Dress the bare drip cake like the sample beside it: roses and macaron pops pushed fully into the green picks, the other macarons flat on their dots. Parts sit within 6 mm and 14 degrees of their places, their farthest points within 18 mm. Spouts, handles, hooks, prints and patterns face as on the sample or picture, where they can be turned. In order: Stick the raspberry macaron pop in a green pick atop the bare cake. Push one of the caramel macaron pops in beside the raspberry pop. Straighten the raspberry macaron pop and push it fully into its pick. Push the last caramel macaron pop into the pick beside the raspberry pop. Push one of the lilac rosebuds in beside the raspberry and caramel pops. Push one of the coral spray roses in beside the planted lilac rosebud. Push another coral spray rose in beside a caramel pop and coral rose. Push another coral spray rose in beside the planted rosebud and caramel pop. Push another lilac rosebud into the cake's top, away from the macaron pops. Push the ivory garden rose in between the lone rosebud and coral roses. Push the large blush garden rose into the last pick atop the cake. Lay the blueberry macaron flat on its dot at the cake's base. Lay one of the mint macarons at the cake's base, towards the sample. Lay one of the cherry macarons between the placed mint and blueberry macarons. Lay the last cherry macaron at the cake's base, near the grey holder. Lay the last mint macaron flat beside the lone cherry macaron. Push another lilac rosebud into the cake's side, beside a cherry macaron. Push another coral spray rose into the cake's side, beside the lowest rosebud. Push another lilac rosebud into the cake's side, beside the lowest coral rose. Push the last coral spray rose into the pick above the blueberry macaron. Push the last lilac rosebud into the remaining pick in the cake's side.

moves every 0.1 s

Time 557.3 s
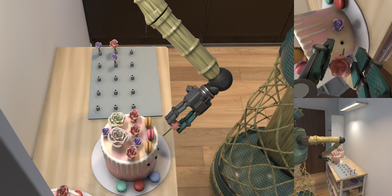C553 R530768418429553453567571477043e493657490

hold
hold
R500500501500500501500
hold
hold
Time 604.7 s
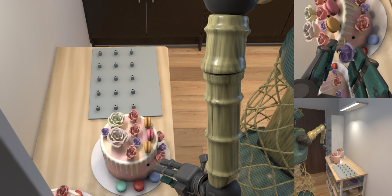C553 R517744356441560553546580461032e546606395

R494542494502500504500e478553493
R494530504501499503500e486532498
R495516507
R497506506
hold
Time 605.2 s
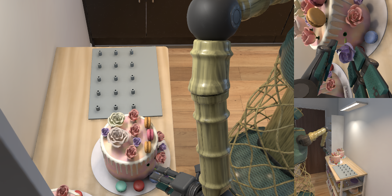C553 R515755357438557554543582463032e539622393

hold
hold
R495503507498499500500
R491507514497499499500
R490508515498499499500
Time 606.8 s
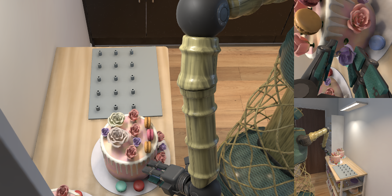C553 R508760365438559551545580461035e534623397

R503497496501501500500
R509492491502504499500
R514488490504506498500
R515488494505508497500
R513493498504507497500
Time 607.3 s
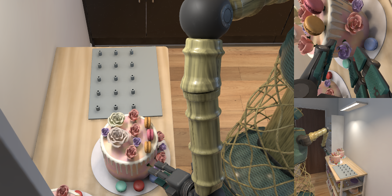C553 R514756361445558560544581461036e536623396

R506497500
hold
hold
R500500500500500500471
hold
hold
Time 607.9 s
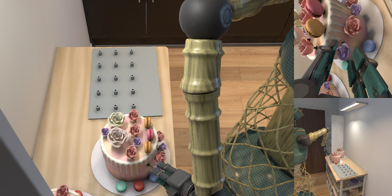C553 R515756362447558562544581461020e536624396

hold
hold
hold
R498502503
R494507508
R490511512
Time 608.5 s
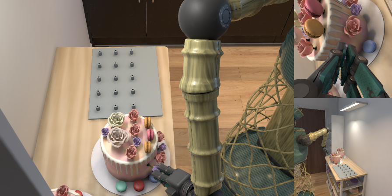C553 R514757363447558562544581461004e535625396

R487513515
R488512514
R491509511
R494505507
hold
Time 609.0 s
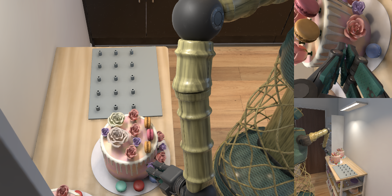C553 R510761368447558562544581461004e532627398

hold
R497502503
hold
hold
R502497497501500501512
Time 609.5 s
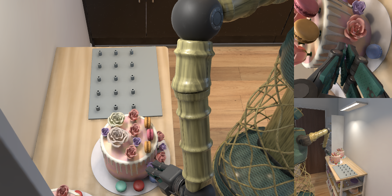C553 R510762368447558562544581461005e532627399

R506492492
R512485485
R518479480500500500540e514487491
R522470475500500500540
R523462473500500500540
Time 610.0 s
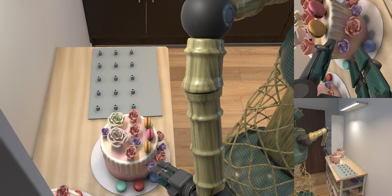C553 R516754361447557562543582462040e537622395

R522458474500500500529
R519461479
R513471485
R507482491
R503492496
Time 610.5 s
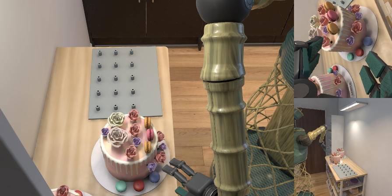C553 R526735350447558562543582461080e544612394

hold
hold
hold
hold
hold
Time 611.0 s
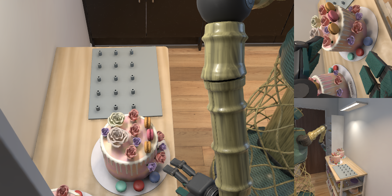C553 R526734349447557562543582462080e544611394

hold
hold
hold
hold
hold
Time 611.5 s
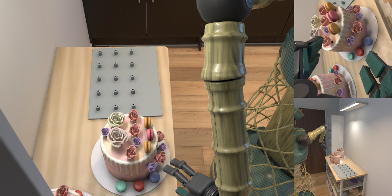C553 R526734349447557562543582462080e544611394

done
